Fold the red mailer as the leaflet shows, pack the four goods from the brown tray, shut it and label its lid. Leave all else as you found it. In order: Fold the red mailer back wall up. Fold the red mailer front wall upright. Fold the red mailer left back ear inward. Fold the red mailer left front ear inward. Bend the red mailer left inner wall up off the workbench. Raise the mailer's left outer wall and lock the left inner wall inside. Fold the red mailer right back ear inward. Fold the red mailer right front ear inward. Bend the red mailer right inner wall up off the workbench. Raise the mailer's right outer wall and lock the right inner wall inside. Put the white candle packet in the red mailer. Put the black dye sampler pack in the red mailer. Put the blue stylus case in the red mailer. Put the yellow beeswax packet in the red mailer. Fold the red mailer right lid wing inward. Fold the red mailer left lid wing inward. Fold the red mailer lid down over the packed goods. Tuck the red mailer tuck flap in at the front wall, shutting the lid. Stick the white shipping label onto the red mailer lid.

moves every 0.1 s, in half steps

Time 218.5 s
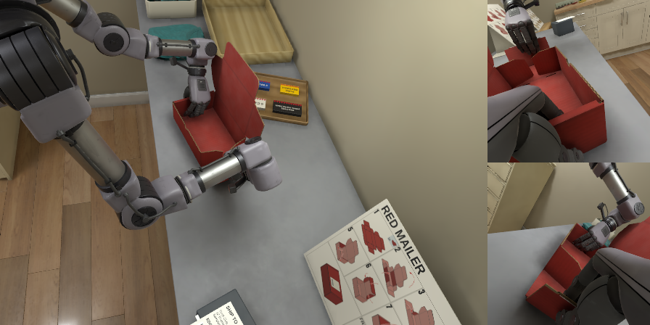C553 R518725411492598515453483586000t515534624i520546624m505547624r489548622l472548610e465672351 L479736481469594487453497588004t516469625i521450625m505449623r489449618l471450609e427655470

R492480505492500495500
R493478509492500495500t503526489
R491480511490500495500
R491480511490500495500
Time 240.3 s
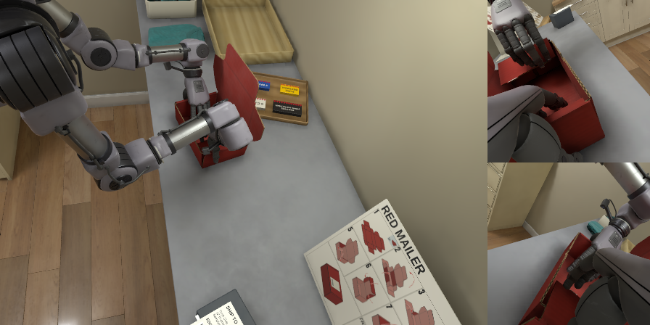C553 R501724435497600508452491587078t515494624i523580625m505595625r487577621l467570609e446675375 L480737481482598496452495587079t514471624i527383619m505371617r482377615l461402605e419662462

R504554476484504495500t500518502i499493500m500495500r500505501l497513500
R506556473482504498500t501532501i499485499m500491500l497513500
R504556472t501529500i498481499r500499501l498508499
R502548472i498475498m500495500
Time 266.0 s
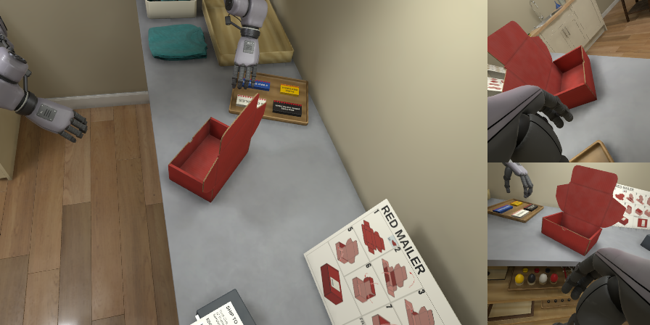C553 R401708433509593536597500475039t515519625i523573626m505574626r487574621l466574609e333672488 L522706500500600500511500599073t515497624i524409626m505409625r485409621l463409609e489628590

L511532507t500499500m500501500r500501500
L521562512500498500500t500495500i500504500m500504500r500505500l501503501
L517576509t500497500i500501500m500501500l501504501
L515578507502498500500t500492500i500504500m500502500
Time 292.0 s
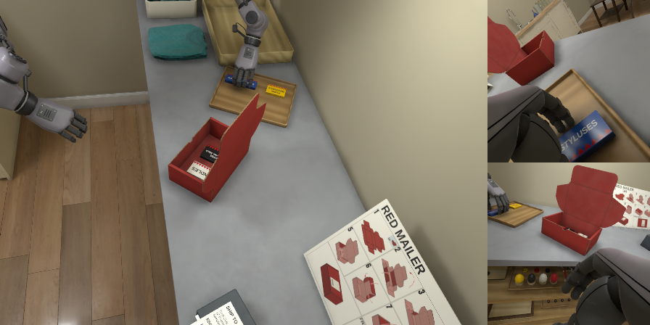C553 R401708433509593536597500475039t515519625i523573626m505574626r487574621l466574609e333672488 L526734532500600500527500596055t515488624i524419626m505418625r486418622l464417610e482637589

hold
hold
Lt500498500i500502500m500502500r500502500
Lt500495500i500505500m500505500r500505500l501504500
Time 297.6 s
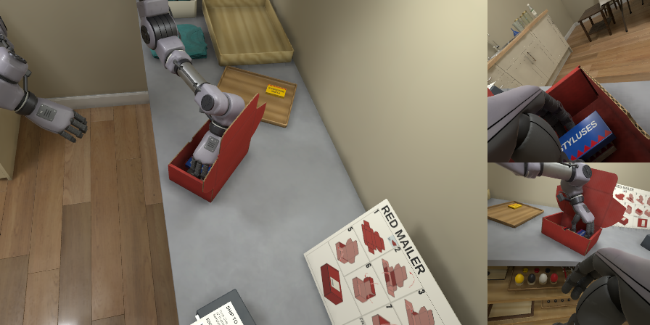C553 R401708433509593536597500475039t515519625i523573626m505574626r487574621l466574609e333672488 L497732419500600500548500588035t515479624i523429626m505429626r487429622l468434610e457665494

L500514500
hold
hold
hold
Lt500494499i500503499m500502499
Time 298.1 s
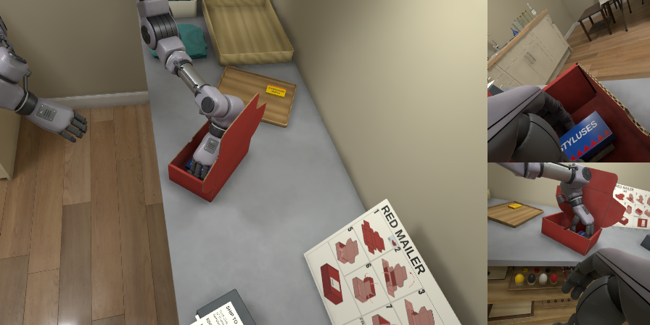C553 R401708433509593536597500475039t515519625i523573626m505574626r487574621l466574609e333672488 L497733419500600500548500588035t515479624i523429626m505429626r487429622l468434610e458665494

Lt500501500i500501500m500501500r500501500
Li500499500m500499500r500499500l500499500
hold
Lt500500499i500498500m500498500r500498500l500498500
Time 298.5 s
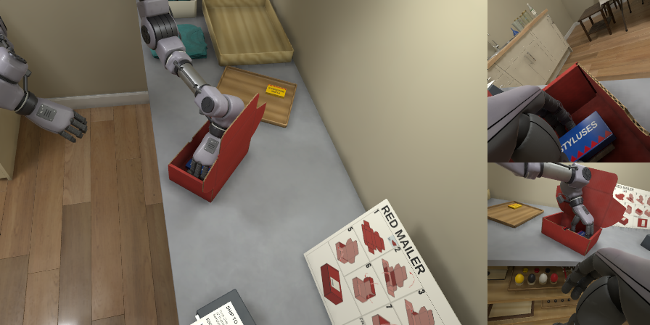C553 R401708433509593536597500475039t515519625i523573626m505574626r487574621l466574609e333672488 L497733419500600500548500588039t515481624i523427626m505428626r487428622l468433610e458665494

Lt500501500m500498500r500498500l500498500
Lt500505500i500495500m500495500r500495500l499495500
Lt500506501i501493500m500493500r499492500l498490500
Lt500504500r499494500l498489500
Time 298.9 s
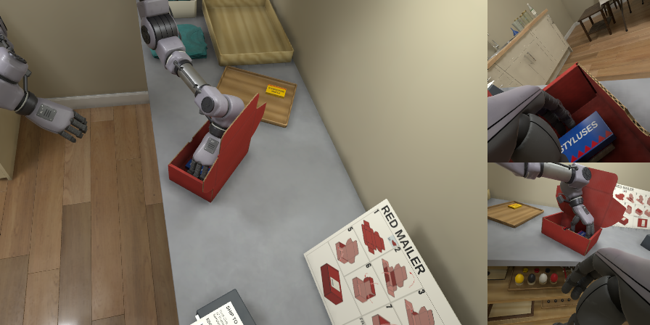C553 R401708433509593536597500475039t515519625i523573626m505574626r487574621l466574609e333672488 L497733419500600500548500588047t515485624i523423626m505423626r487423622l467427610e458665494

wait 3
Li500500499
hold
L500496500
L500488500
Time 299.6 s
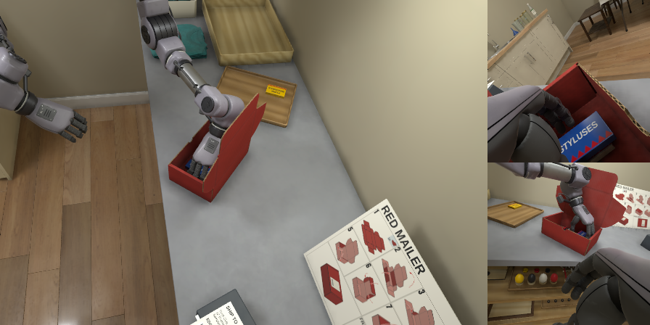C553 R401708433509593536597500475039t515519625i523573626m505574626r487574621l466574609e333672488 L497732419500600500548500588052t515487624i524420625m505420626r486420622l465420610e457665494

L500476500
L500462500
L500464500
L500482500
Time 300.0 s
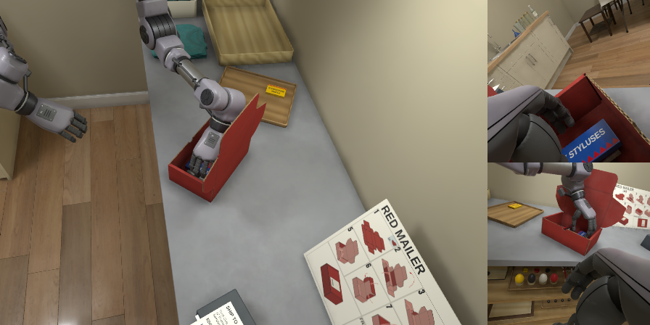C553 R401708433509593536597500475039t515519625i523573626m505574626r487574621l466574609e333672488 L498726419500600500548500588052t515487624i524420625m505420626r486420622l465420610e456666495

hold
hold
L510460517t500501500i500499500m500499499r500498500l500498500
L518424541t500505500i500495500m500495499r500495500l499495500
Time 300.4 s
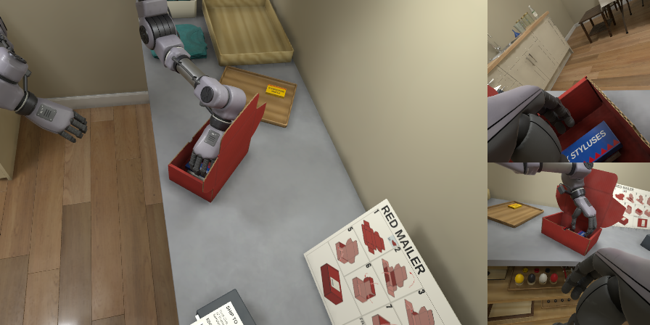C553 R401708432509593536597500475039t515519625i523573626m505574626r487574621l466574609e333672488 L498722420500600500548500588052t515487624i524420625m505420626r486419622l465420610e456666496

L530436570500496500500r499494500
L536468589500494502500m500496500l499496500
L539486601500494502500i500498500
L541492603500494500500
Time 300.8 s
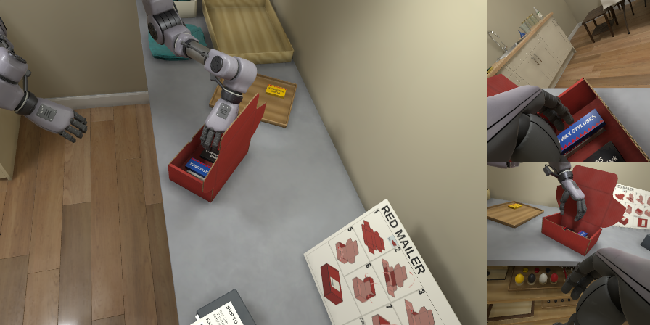C553 R401708433509593537597500475039t515519625i523573626m505574626r487574621l466574609e333672488 L505712438500600499545500589062t514491624i524415625m505415625r486414622l464413610e461671512

L541496603502494500500
L541498599502494502500
L545498596500494502500
L547500596500494500500
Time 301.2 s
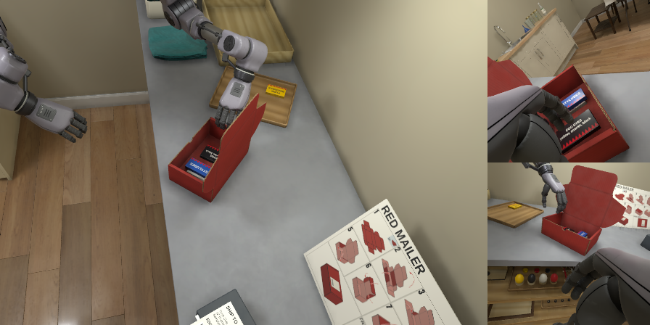C553 R401708432509593537597500475039t515519625i523573626m505574626r487574621l466574609e333672488 L515712460500600500541500591062t514492624i524414625m505414625r486414622l464413610e470670536

L549500596500494500500
L551500596500492500500
L556500593500492500500
L558502593500492500500
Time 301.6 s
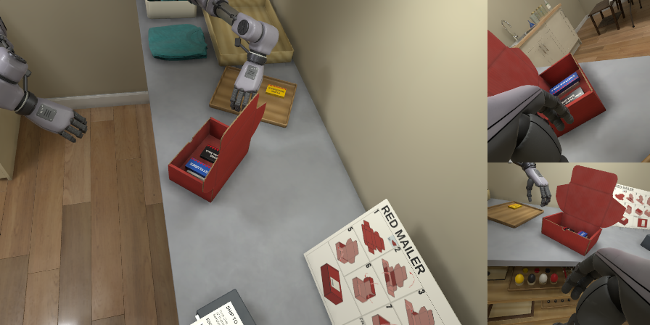C553 R401708433509593537597500475039t515519625i523573626m505574626r487574621l466574609e333672488 L524711478501600500536500593062t514492624i524414625m505414625r486414622l464413610e481659559

L558502591500492500500
L560504591500492500500
L562504589500494500500
L564504585500494500500
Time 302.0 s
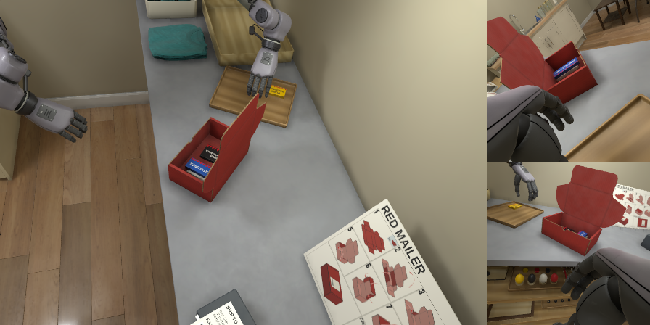C553 R401708433509593537597500475039t515519625i523573626m505574626r487574621l466574609e333672488 L539712500500600500531500595062t514492624i524414625m505414625r486414622l464413610e489645573

L566510585
L570516584500496500500
L569524576500496500500
L566530568
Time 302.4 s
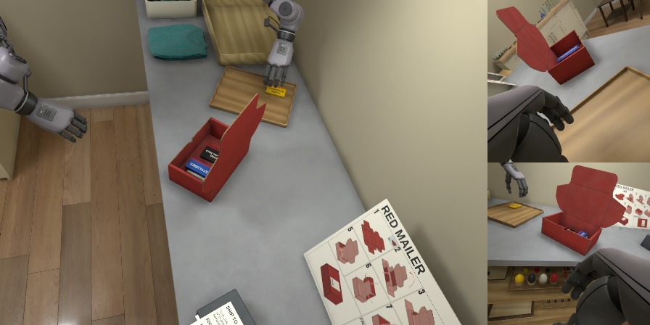C553 R401708433509593536597500475039t515519625i523573626m505574626r487574621l466574609e333672488 L554715518500600499527501596062t514492624i524414625m505414625r486414622l464413610e495640571

L540522541
L511508511502500500500
hold
hold
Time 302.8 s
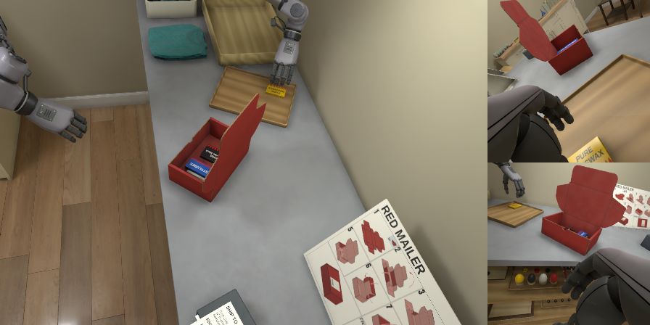C553 R401708433509593536597500475039t515519625i523573626m505574626r487574621l466574609e333672488 L559718523500600500527500596062t514492624i524414625m505414625r486414622l464413610e497641566

L500526498500502498500
L498552498499504494500
L496558496499504494500
L498550498500504496500
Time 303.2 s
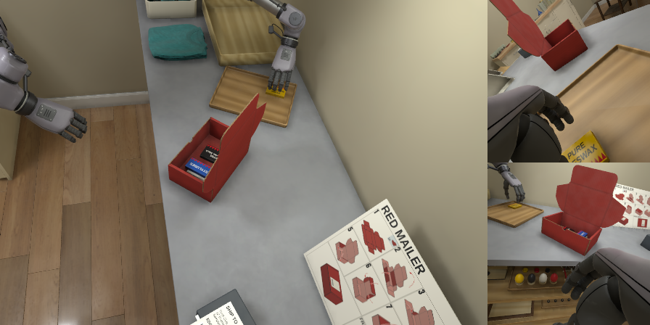C553 R401708432509593536597500475039t515519625i523573626m505574626r487574621l466574609e333672488 L559727523503600499529500596062t514492624i524414625m505414625r486414622l464413610e496645560

L502538500
L500530500
L500524500
L500522500
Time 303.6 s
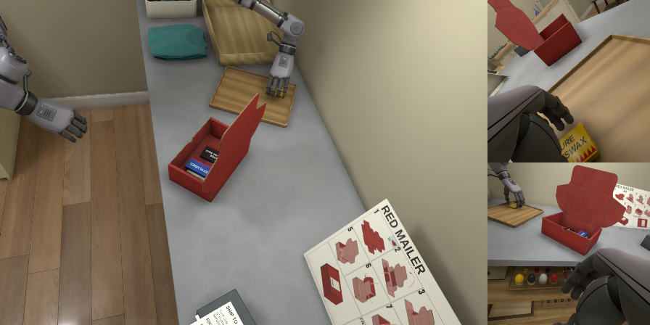C553 R401708433509593536597500475039t515519625i523573626m505574626r487574621l466574609e333672488 L559734523503600499530500595062t514492624i524414625m505414625r486414622l464413610e498647551

L500514498
hold
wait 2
Lt501497500i500503500m500502500r500501500
Lt501494500i499506500m500505500r500505500l501503500
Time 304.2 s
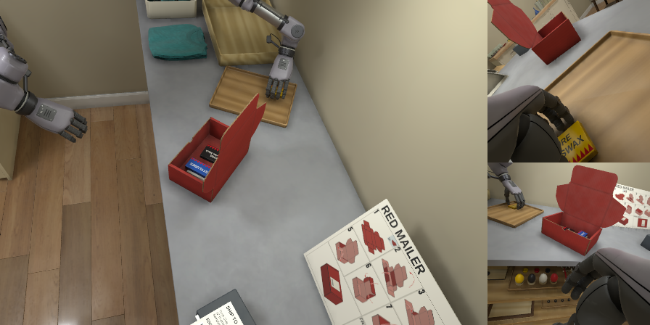C553 R401708433509593536597500475039t515519625i523573626m505574626r487574621l466574609e333672488 L559736523503600499530500595062t515491624i524414625m505415625r486414622l464413610e499647549

Lt500491500i499510500m500508500r501508500l501507500
Lt500489500i499511500m500510500r501510500l502509499
Lt500489500i499512500m500511500r501511500l502509499
Lt500501500i500500501m500499500r500505500
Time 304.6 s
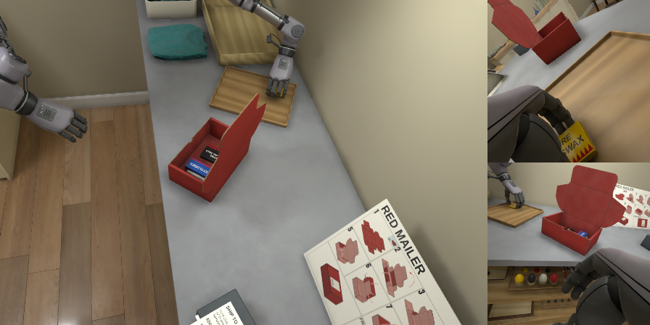C553 R401708433509593536597500475039t515519625i523573626m505574626r487574621l466574609e333672488 L559736523503600499530500595045t515483624i523423625m505423625r487423622l466422610e499647549

Lt501496500i500501500m500498500
Lt501490498i500502499m500498499
Lt501488498i500504499m500501499r500501499
Lt500488498i499507499m500504499r500502499
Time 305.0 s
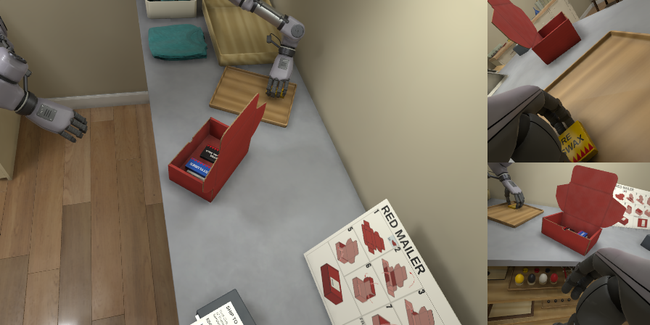C553 R401708433509593536597500475039t515519625i523573626m505574626r487574621l466574609e333672488 L559736523504600499530500595044t515482624i523422625m505423625r487425622l466426609e499647549

Ll500502500
Li499508499r500502500
Lm500503500
hold
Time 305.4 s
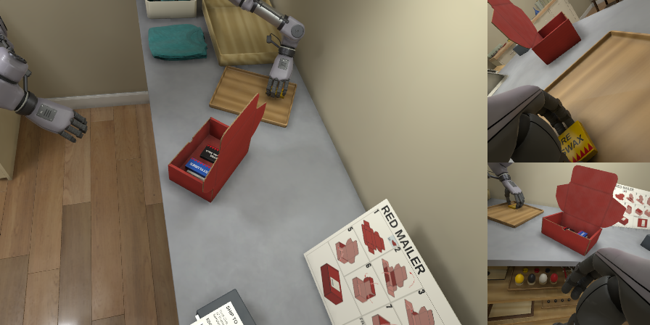C553 R401708433509593536597500475039t515519625i523573626m505574626r487574621l466574609e333672488 L559736523503600499530500595044t515482624i523423625m505424625r487425622l467428609e499647549

hold
hold
L502476502
L500448498
L491430485
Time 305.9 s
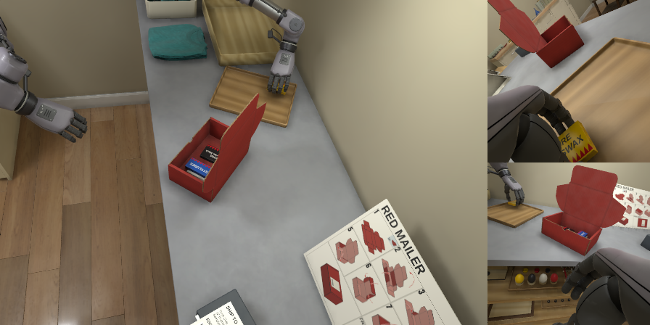C553 R401708433509593537597500475039t515519625i523573626m505574626r487574621l466574609e333672488 L559728522504600500530499595044t515482624i523423625m505424625r487425622l467428609e497647556

L479422464500502500500
L465430443498504502500
L456446432498506502500
L449466422498506502500
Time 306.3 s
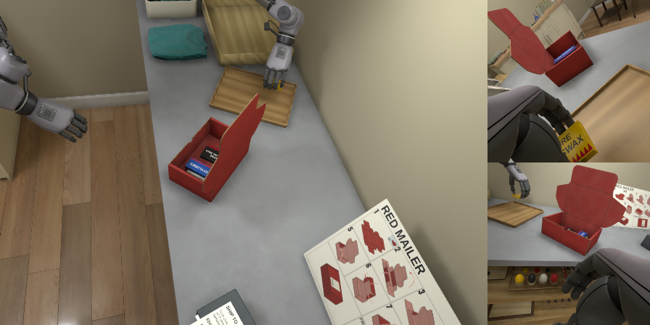C553 R401708433509593537597500475039t515519625i523573626m505574626r487574621l466574609e333672488 L552716512503600500533499595043t515482624i523423625m505424625r487425622l467428609e494643569

L443482423500504502500
L439490421500504502500
L439492423498506502500
L439494423498506502500
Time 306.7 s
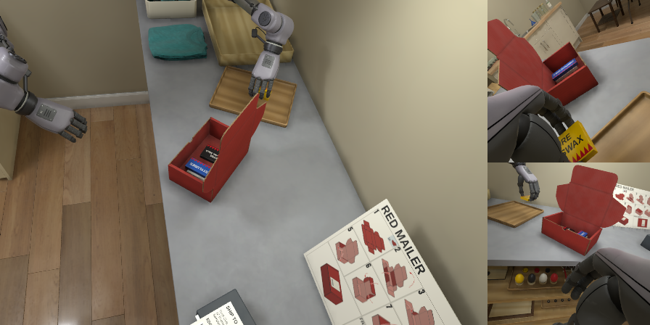C553 R401708433509593536597500475039t515519625i523573626m505574626r487574621l466574609e333672488 L537712493502600499537500593043t515482624i523423625m505424625r487425622l467428609e488650567

L437496423500504502500
L439496421500504502500
L441496421500504502500
L445496419500506502500
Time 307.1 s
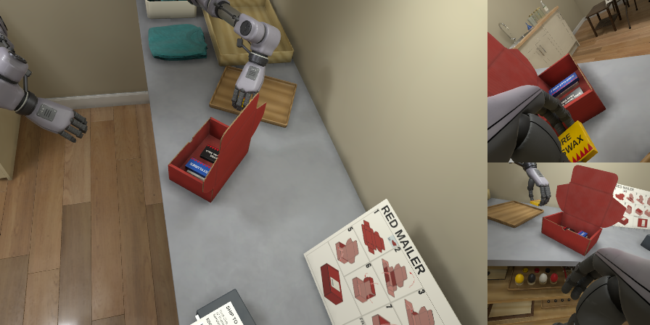C553 R401708433509593536597500475039t515519625i523573626m505574626r487574621l466574609e333672488 L525712478501600500539500592043t515482624i523423625m505424625r487425622l467428609e480661555

L447500418500506502500
L450500412500506500500
L456500411500506500500
L462502407500506500500
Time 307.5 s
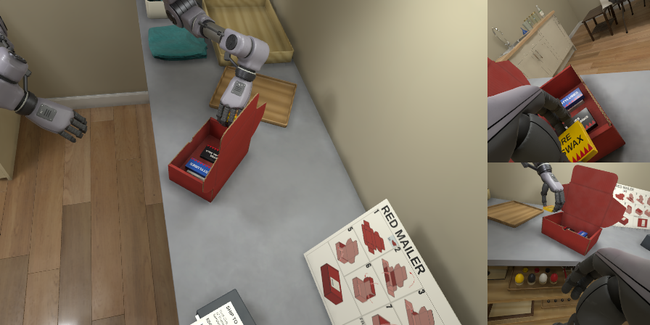C553 R401708433509593536597500475039t515519625i523573626m505574626r487574621l466574609e333672488 L513712456500600500544500590043t515482624i523423625m505424625r487425622l467428609e470670535

L468504406500506500500
L472504404500508500500
L474504412500508498500
L485502443
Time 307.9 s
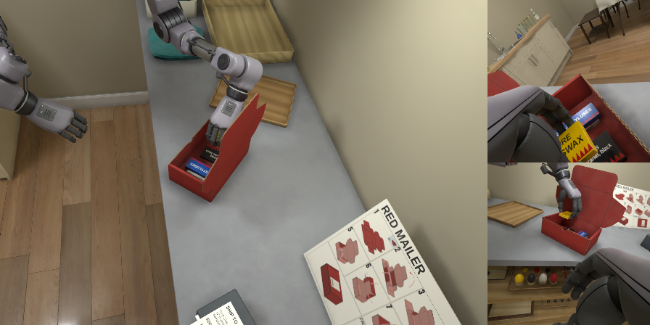C553 R401708432509593536597500475039t515519625i523573626m505574626r487574621l466574609e333672488 L507713437500600500548500587043t515482624i523423625m505424625r487425622l467428609e463670512

Lt502489498
hold
hold
L496528502
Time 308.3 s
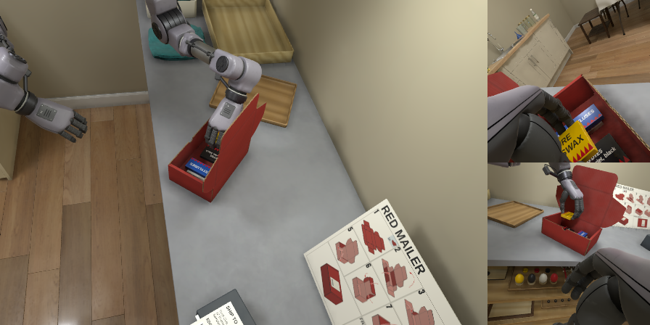C553 R401708433509593536597500475039t515519625i523573626m505574626r487574621l466574609e333672488 L507713436500600500548500588044t515482624i523423625m505424625r487425622l467428609e463669510

L494556505
L490566505
L492562505
L494548505
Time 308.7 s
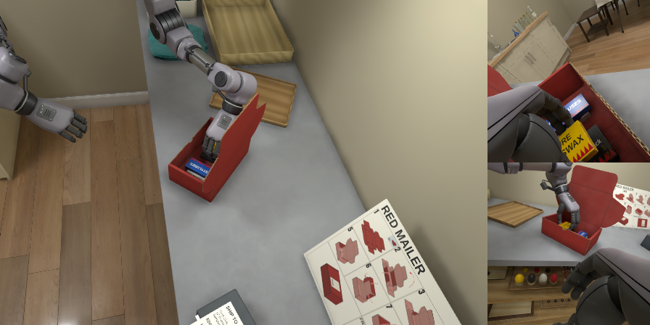C553 R401708432509593536597500475039t515519625i523573626m505574626r487574621l466574609e333672488 L506726437500600500548500588044t515482624i523423625m505424625r487425622l467428609e461670510

L494534503
L494526503498500496500
L494522503
L496512502498500498500t500489498
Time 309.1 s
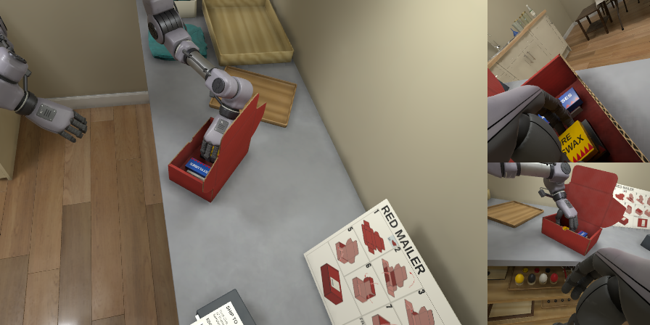C553 R401708433509593536597500475039t515519625i523573626m505574626r487574621l466574609e333672488 L504733438502600499548500588044t515482624i523423625m505424625r487425622l467428609e460671511

hold
hold
hold
Lt500495500i500503500m500501500r500501500
Lt501500500i500499500m500501500r500501500
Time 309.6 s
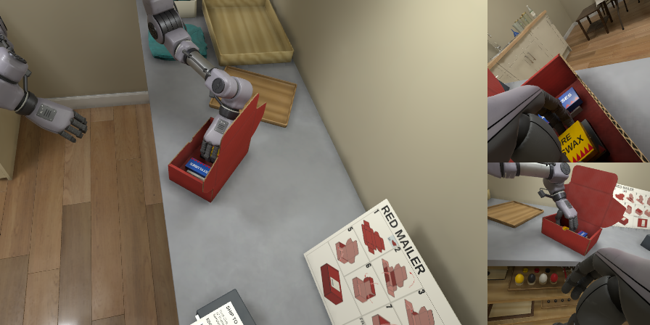C553 R401708433509593536597500475039t515519625i523573626m505574626r487574621l466574609e333672488 L504733438502600499548500588044t515482624i523423625m505424625r487425622l467428609e459671511

Lt500501500m500499500r500499500l500499500
Li500499500
Lt499500500i500499500m500498500r500498500l500498500
Lt500501500i500499500m500498500r500498500l500498500
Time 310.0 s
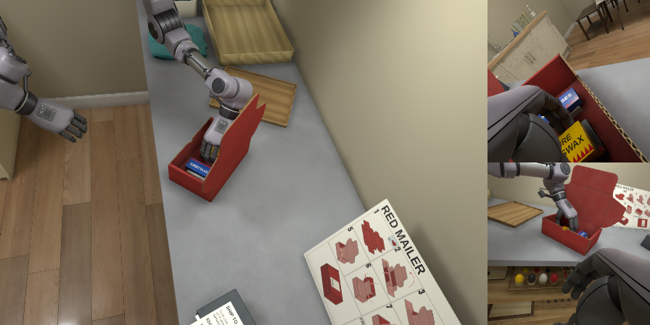C553 R401708433509593536597500475039t515519625i523573626m505574626r487574621l466574609e333672488 L504733438502600499548500588047t515484624i523422625m505422625r487424622l467427609e459671511

Lt500505500i500495500m500495500r500495500l499495500
Lt500508500i501492500m500492500r499490500l498492500
Lt500509500i501492500m500492500r499490500l498489501
Lt500506500i500496500
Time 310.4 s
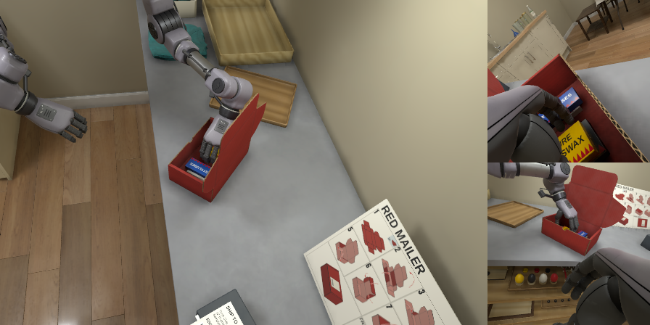C553 R401708433509593536597500475039t515519625i523573626m505574626r487574621l466574609e333672488 L504733438502600499548500588062t515491624i524414625m505415625r486415622l465418610e459671511

hold
Ll500498499
hold
hold
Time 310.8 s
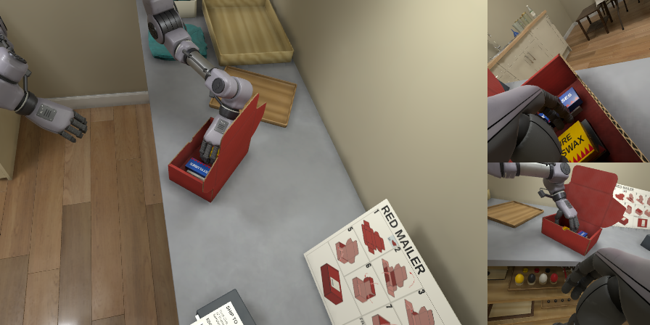C553 R401708433509593536597500475039t515519625i523573626m505574626r487574621l466574609e333672488 L504733438502600499548500588066t515494624i524413625m505413625r486412622l464414610e459671511

hold
Ll499496499
hold
Ll499497499
hold
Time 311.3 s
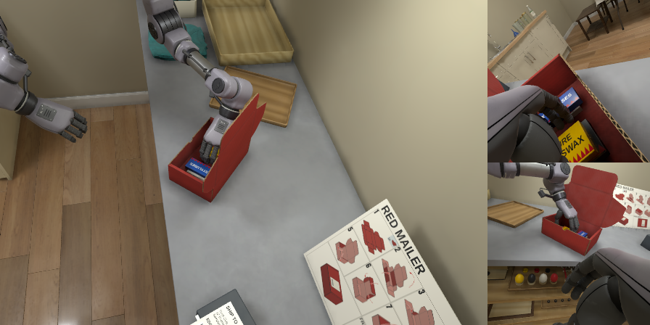C553 R401708433509593536597500475039t515519625i523573626m505574626r487574621l466574609e333672488 L504733438502600499548500588067t515494624i524413625m505413625r486412622l463412609e459671511

hold
Ri500502500m500499499
Rt500493501i501510502m500490495r500494498l500499500
Rt500482501i502520501m500478480r501481487l503485496
Rt500473499i502523500m500472461r502466464l507467480
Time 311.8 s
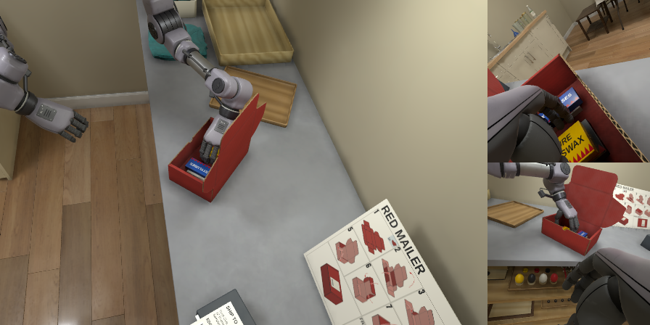C553 R401708433509593536597500475046t515512626i524584627m505562618r487566618l467570609e333672488 L504733438502600499548500588067t515494624i524413625m505413625r486412622l463412609e459671511

Rt500476497i502521497m500481457r502473455l506467463
Rt500485497m500493472r500487464l503481458
hold
Rm500500496r500499493l500500490
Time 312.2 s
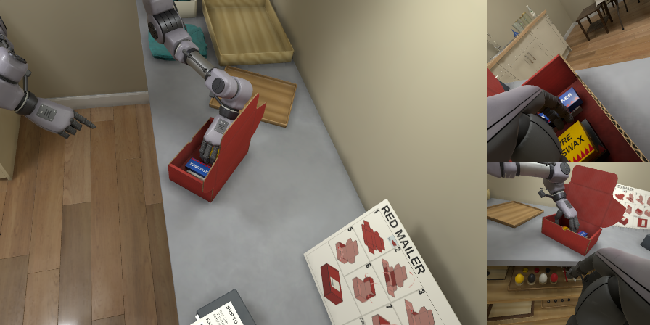C553 R401708433509593536597500475070t515488623i526602626m505544576r489539571l473537564e333672488 L504733438502600499548500588067t515494624i524413625m505413625r486412622l463412609e459671511

Rm500500498r500501495l500500496
hold
L498500498
L496500496500502500500 B501499503
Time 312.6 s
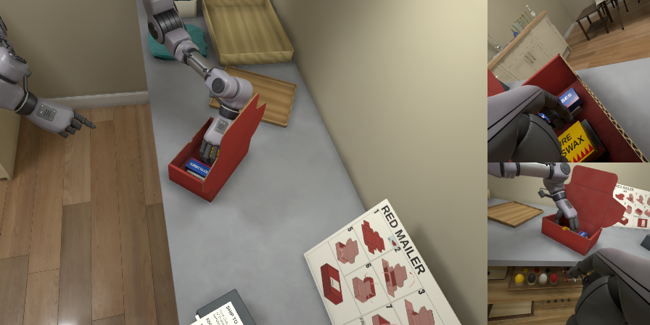C553 R401708433509593536597500475070t515488623i526602626m505544574r489540566l473537560e333672488 L504733438502600499548500588067t515494624i524413625m505413625r486412622l463412609e459671511

L492500495 B503499506
L489500493500504500500 B505498510
L485500493500506500500 B506498512
L481500490500506500500 B507498515
